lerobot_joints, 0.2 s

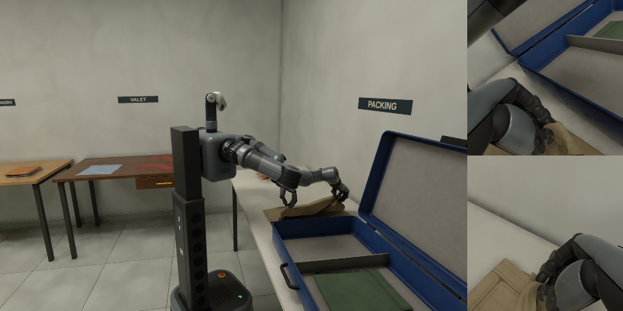R joints 26 74 -40 96 57 -40 59, 640 -389 99, 9 32 -94, 95 -32 -2, 0, tips 16 45 120, 25 60 124, 6 62 124, -13 57 121. L joints 87 -7 -79 77 -126 55 -110, 283 -367 132, -17 -17 -97, -70 71 0, 0, tips 17 -45 121, 25 -59 125, 6 -58 124, -13 -51 121. Torso joints 670. Base. Camera -606 -1299 723, 51 83 -25, 85 -53 -2
{"right_j1.pos": 26.3, "right_j2.pos": 74.0, "right_j3.pos": -40.5, "right_j4.pos": 96.0, "right_j5.pos": 56.9, "right_j6.pos": -39.7, "right_j7.pos": 59.0, "right_grip.pos": 0, "right_thumb_x.pos": 16.2, "right_thumb_y.pos": 44.9, "right_thumb_z.pos": 120.0, "right_index_x.pos": 24.7, "right_index_y.pos": 60.5, "right_index_z.pos": 124.5, "right_middle_x.pos": 5.6, "right_middle_y.pos": 61.7, "right_middle_z.pos": 124.0, "right_ring_x.pos": -13.4, "right_ring_y.pos": 56.5, "right_ring_z.pos": 121.1, "left_j1.pos": 87.4, "left_j2.pos": -7.4, "left_j3.pos": -78.8, "left_j4.pos": 76.9, "left_j5.pos": -126.3, "left_j6.pos": 54.9, "left_j7.pos": -109.9, "left_grip.pos": 0, "left_thumb_x.pos": 17.1, "left_thumb_y.pos": -44.7, "left_thumb_z.pos": 120.7, "left_index_x.pos": 24.6, "left_index_y.pos": -59.0, "left_index_z.pos": 124.6, "left_middle_x.pos": 5.6, "left_middle_y.pos": -57.7, "left_middle_z.pos": 124.4, "left_ring_x.pos": -13.0, "left_ring_y.pos": -51.4, "left_ring_z.pos": 121.1, "t1.pos": 669.5, "forward.pos": 0.0, "left.pos": 0.0, "turn_left.pos": 0.0}

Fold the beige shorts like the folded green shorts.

{"right_j1.pos": 24.8, "right_j2.pos": 73.0, "right_j3.pos": -40.7, "right_j4.pos": 94.5, "right_j5.pos": 56.6, "right_j6.pos": -37.1, "right_j7.pos": 58.3, "right_grip.pos": 0, "right_thumb_x.pos": 21.3, "right_thumb_y.pos": 69.1, "right_thumb_z.pos": 106.7, "right_index_x.pos": 22.8, "right_index_y.pos": 40.4, "right_index_z.pos": 115.6, "right_middle_x.pos": 5.6, "right_middle_y.pos": 51.8, "right_middle_z.pos": 119.8, "right_ring_x.pos": -13.5, "right_ring_y.pos": 56.2, "right_ring_z.pos": 121.0, "left_j1.pos": 85.0, "left_j2.pos": -10.1, "left_j3.pos": -81.4, "left_j4.pos": 72.9, "left_j5.pos": -127.4, "left_j6.pos": 50.8, "left_j7.pos": -110.7, "left_grip.pos": 0, "left_thumb_x.pos": 21.4, "left_thumb_y.pos": -71.0, "left_thumb_z.pos": 106.5, "left_index_x.pos": 22.6, "left_index_y.pos": -37.0, "left_index_z.pos": 114.6, "left_middle_x.pos": 5.6, "left_middle_y.pos": -47.0, "left_middle_z.pos": 119.2, "left_ring_x.pos": -13.1, "left_ring_y.pos": -51.8, "left_ring_z.pos": 121.1, "t1.pos": 669.6, "forward.pos": 0.0, "left.pos": 0.0, "turn_left.pos": 0.0}
